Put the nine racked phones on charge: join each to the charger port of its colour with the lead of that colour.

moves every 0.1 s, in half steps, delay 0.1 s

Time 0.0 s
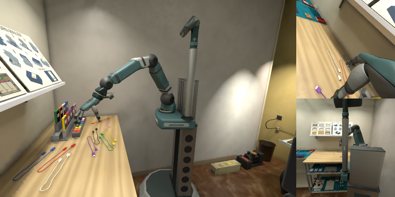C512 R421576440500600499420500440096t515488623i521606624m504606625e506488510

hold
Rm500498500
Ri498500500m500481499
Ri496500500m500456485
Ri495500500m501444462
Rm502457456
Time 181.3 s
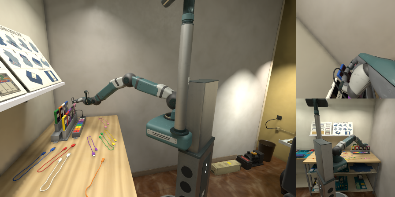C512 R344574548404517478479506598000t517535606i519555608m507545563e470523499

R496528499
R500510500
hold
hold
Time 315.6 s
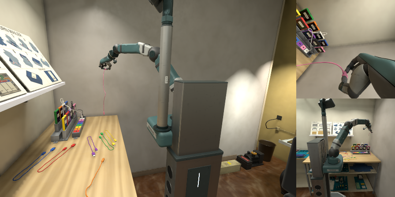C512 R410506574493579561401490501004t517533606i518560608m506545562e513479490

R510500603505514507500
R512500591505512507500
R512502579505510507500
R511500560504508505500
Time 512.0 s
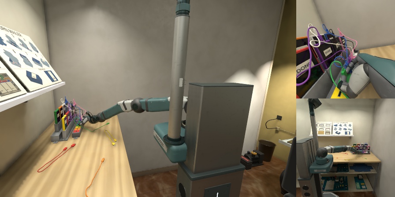C512 R364616528416551482477496597004t520533607i518560607m506545563e487559472

R499500498t500522486i504481488
R500500500t499517490i503486491m500499502
R499500498t498506496i501496497m500498507
Rt497497500i499503500m500500508
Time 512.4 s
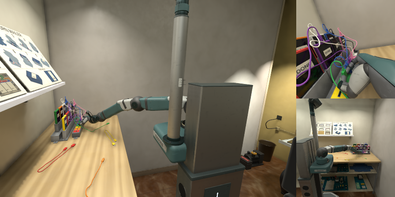C512 R364615528416552482477497597004t520533607i518560608m506545564e487556472

Rt497496500i499505500m500500506
Rt497496500i499505501m500501504
Rt498497500i499504501
Rt500499500m500500502
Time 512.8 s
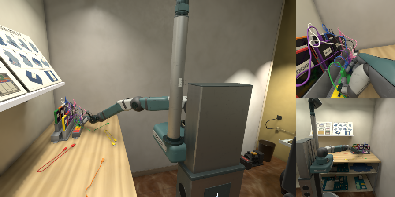C512 R364615528417552482477497597009t517530606i518564608m506544572e487556472

R500498500i500501500
R500488500m500500501
R499478498m500499501
R496472498i500499500
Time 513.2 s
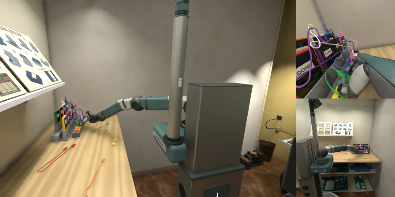C512 R364613528416552482477497597011t517529606i517566608m506544573e487554472

R497476500
hold
Ri500499500
hold
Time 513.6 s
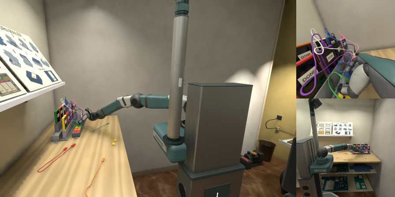C512 R363610528417552482476497597010t517529606i518565608m506543574e487551472

Rt500505500i500495500
hold
Ri501495500
Ri501495500
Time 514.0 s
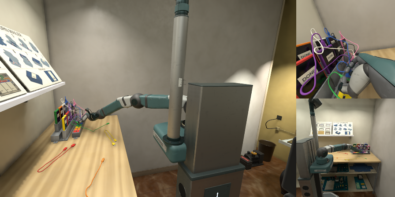C512 R363610528417552481476497597003t517533607i518560608m506543574e487551472

Rt500501500i501495500m500500501
Rt500498500i500495500
Rt500496500i500495500
Rt500499500i500499500
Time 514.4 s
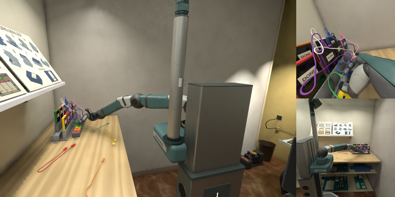C512 R363610528417552481476497597001t517533607i519555608m506543574e487551472

Rt501506498i501496497m500500499
Rt500504500i500497500m500501500
Rt500504500i500497500
Rt500503501i500499501
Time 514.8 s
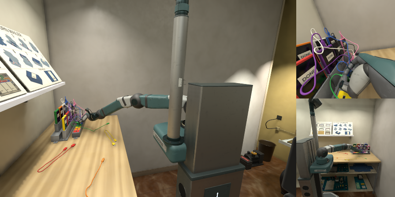C512 R363610528417552481476497597000t518536606i519552607m507543574e487551472

Rt500504500
R499502498t500504500
R499506498t500505500
R500512500t501504497i501495497m500500499
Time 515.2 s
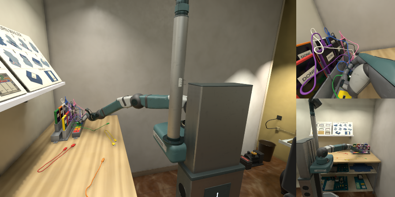C512 R363611528417552481476497597000t518540607i519552608m507544574e487552472

R500514500t500502498i500497498m500500497
R500518500
R502520499m500500497
R502518499m500500497
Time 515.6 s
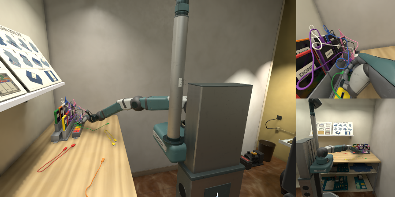C512 R363613528416552482476496597000t517539606i519551607m507544571e487556472

R502522499m500500497
Rt500502499i500499500
hold
Rt500502499
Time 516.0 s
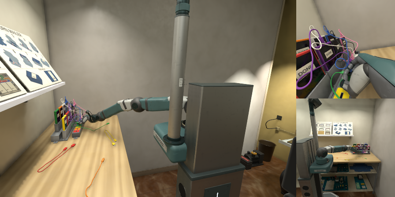C512 R363614528416551482476495597000t517539606i519550607m507544569e487557472

Rt500501499
hold
R498520494i501500500
R498520494496500498500
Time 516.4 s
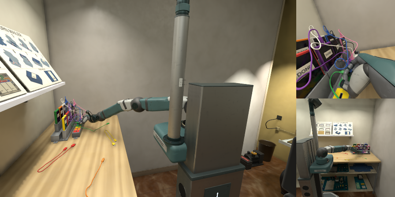C512 R364614529416551482476495597000t517539606i520550607m507544569e487557472

hold
Ri500499500
R499512496i499499500
R499516496
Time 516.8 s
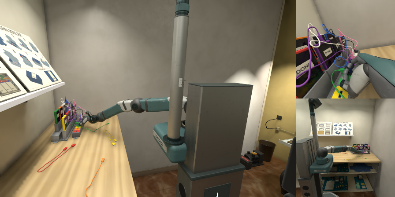C512 R363615528416551482477496597000t517539606i520551607m507544569e487559472

R499520496
R499524496
hold
R498522494
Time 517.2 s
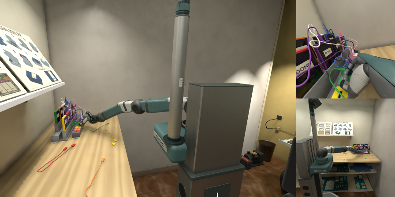C512 R363616528416551482477495597000t517539606i520550606m507544569e488561472

hold
hold
R499510496i500501500
R500502497
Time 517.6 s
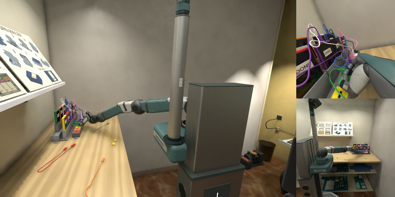C512 R364615529416551482477496597000t517538606i520550606m507544569e488560472

R499500498
R499500498
hold
hold
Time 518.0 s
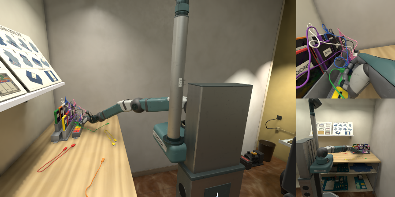C512 R363615529416552482477497597000t517539606i520551607m507544569e487558472

R513490503500502500500t501500500i500501501
R524482506t500494501i499508501m500500502
R530474508500504500500t500489500i498516501m500499505
R532476507t499487500i497517500m499500505
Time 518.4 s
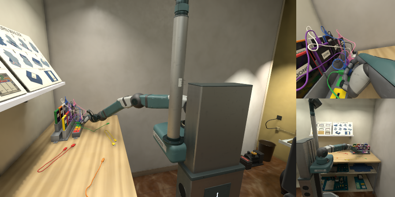C512 R368612530416552483478497598002t517534606i519558608m507544570e488547473

R529476507t500490500i498511500
R528478505500502500500m500500502
R518486503m500500501
Rt500500501
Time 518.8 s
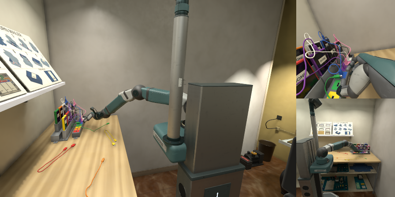C512 R373608531416551485480497598017t517525606i517569608m506543574e489537474

Rt500501500i500499500
hold
R500500497
R507506486t500503499i500497499m500500499
R512514474500498500500t499500500i500499500m501500500
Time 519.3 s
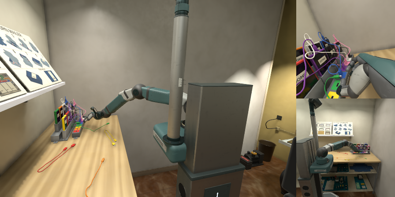C512 R373608531416552484480497598016t517525606i517568608m506544574e489537474

R514516467t500502499i500497499m500500499
R516518466500498500500t500500501i500501501m500500501
R516518466500496500500
R516516466
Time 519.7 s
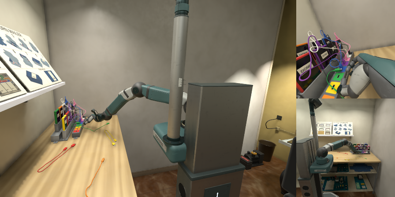C512 R376611525416551483478497598013t517527606i517566607m506544574e489533472

R514516467
R514514470499498498500
R507508481
R502502493
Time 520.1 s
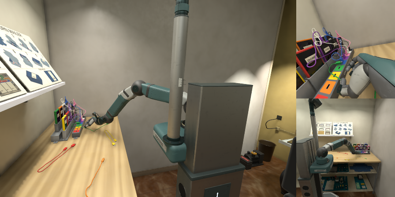C512 R380615517417552481476497597014t517527607i517568608m506544575e488530470

R500502497500500500500
hold
hold
hold
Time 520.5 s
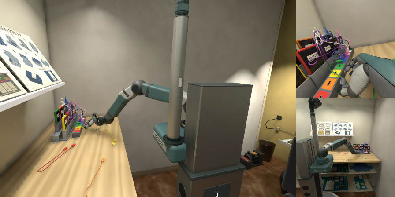C512 R380615517417552481476497597014t517527607i517568608m506544575e488530470

hold
R487508497501498502500t500501499i500498499m500500499
R478516495t500504498i500496498m500500498
R478522495t500501499i500498499m500500499
R487520497500498500500t500503499i500497499m500500499
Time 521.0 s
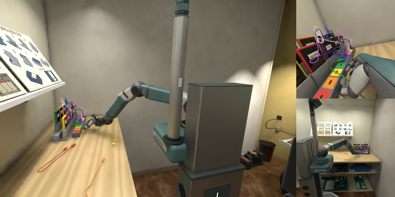C512 R377618516417551480475497597011t517529606i518566607m506544573e487535470

R496512498t501505499i501495499m500500497
Rt501506498i501494498
Rt500499501i500500501m500500502
Rt500501502i500497502
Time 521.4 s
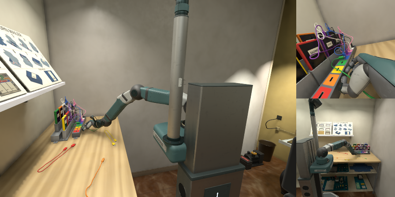C512 R376620516417552480474497597004t518533604i518561606m506543571e487537470

hold
Rt500503501i500496501
Rt500504500i501495500
Ri501495500
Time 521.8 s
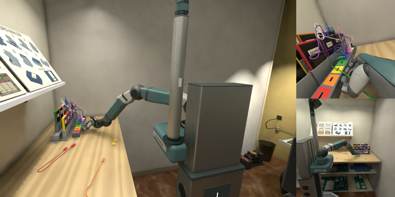C512 R376620516417551480474497597002t518534607i518559608m506543574e487537470

Rt500503500i501495500
Rt500502500i500495500
Rt500502500i500495499
Rt500503500i501495499
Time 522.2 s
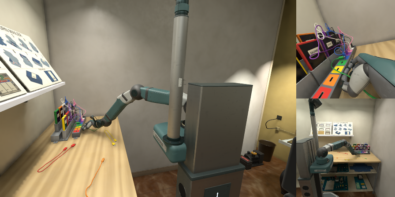C512 R376620516417551480474497597000t518537607i519553609m506543574e487537470

Rt500504500i501495498
Rt500505500i501495498
Rt500502499i500498498
Rt501504497i501495496m500500498
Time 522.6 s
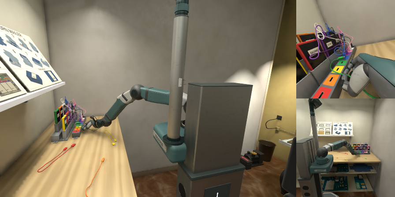C512 R376620516417551480474497597000t518538607i519552609m506543574e487537470

Rt501507495i502492494m500500497
Rt501508495i502491494m500500497
Rm500500497
Rm500500497
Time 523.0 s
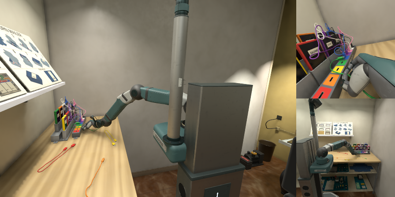C512 R376620516417551480474497597000t518540606i519550607m506544572e487537470

Rm500500497
Rm500500497
Rm500500497
Rm500500497
Rm500500497
Rm500500497
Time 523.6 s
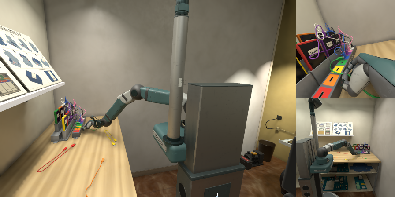C512 R376620516417551480474497597000t518540606i519550607m507544566e487537470

R503498500m500500497
R515486496m500501498
R528472490
R534464485500500500500m500501499
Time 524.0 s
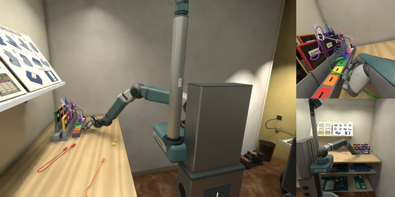C512 R378618515417551480474497597000t518540606i519550607m507545563e487535470

R537462482
R539462475
R541462468500498500500
R542466460
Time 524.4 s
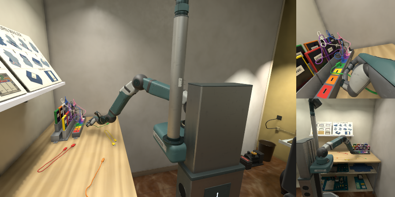C512 R386610511417551480474497597000t518540606i519550607m507545563e490522468

R544468453500496500500
R542472447500496500500
R541476443500494500500
R537486438500494500500
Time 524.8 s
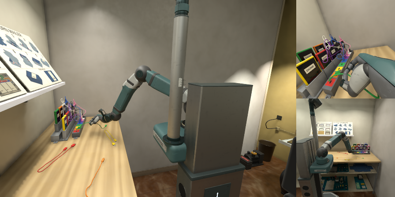C512 R397603499417551477472496596000t518540606i519550607m507545563e495506463

R533496436500492500500
R529506432499492498500
R526514431499490498500
R523520431500490500500
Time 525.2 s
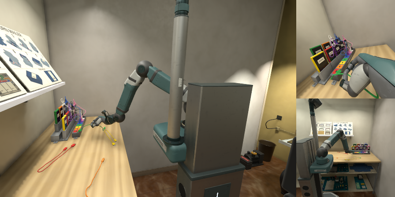C512 R404603486419552473466497594000t518540606i519550607m507545563e496502458

R520522434500490500500
R522522435500490500500
R522524435500490500500
R520526437500490500500
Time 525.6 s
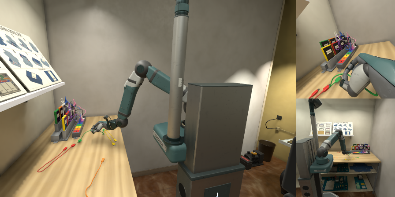C512 R409608472421552467459496591000t518540606i519550607m507545563e494503454

R520528439500490500500
R518526441500490500500
R518526443498490501500
R516528445498490501500
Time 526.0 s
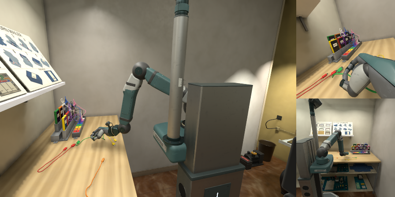C512 R413614459423552462453496588000t518540606i519550607m507545563e490506449

R518530446500490500500
R517524455500492500500
R515518464499494498500
R506510479499496498500
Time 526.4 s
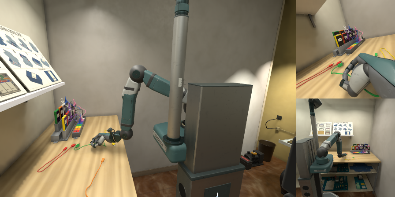C512 R417619450426552457448496585000t518540606i519550607m507545563e487509446

hold
R500500497
hold
hold
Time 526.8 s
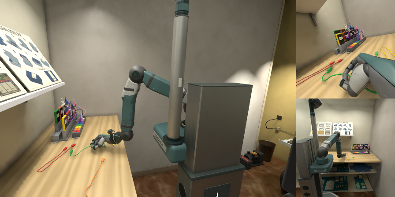C512 R417620448426552457448497585000t518540606i519550607m507545563e487509445

hold
hold
hold
hold
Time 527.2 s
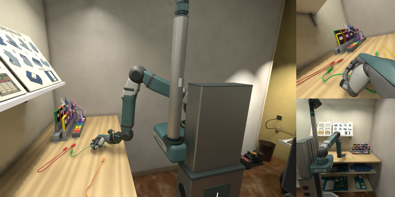C512 R417620448426552457448497585000t518540606i519550607m507545563e487509445

hold
R500502500t501505497i501496497m500499501
R500506500t500501499i500501499m500501504
R500508500t499489501i498516500m500499509
R501502502t499486501i497518501m500499510
R503480500t499484501i497518500
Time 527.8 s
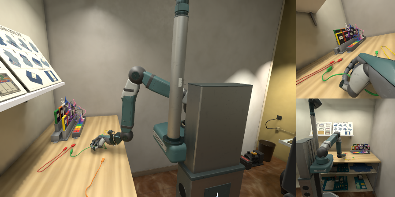C512 R417621448426552457448497585001t517535606i519558607m507544569e487510445

R504456502t500492500i499508500
R501444502506498498500t500498500i500502500
R498446501512494495500
R489458499522490492500
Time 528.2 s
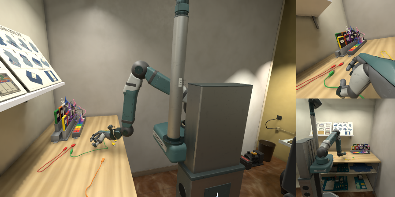C512 R418612449427554457447495584017t517525606i517570607m507544574e491503445

R480472498533484486500i500499500
R475486498540478482500
R473494496542476481500
R472498497542474481500
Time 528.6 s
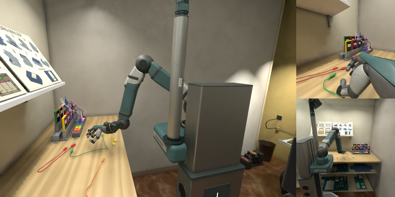C512 R414608449439571464435481574016t517525606i517569608m507544574e496496443

R472498497543472483500
R472498497543472483500
R473498496540472482500
R473500496540470482500
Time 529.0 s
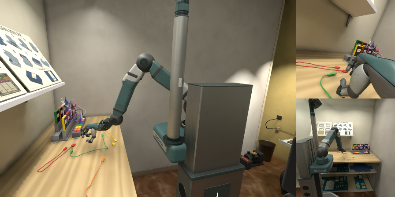C512 R408608449456587479419471550016t517525606i517568608m507544574e497494442

R473500496541468484500
R472500495541468484500
R472500495538468484500
R475500495538468484500
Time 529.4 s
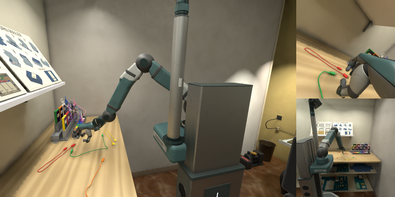C512 R402609448472596501405472517016t517525606i517568608m507544574e496495440

R475502495537466485500
R474502493537464485500
R474502493537464485500
R475502495535464486500
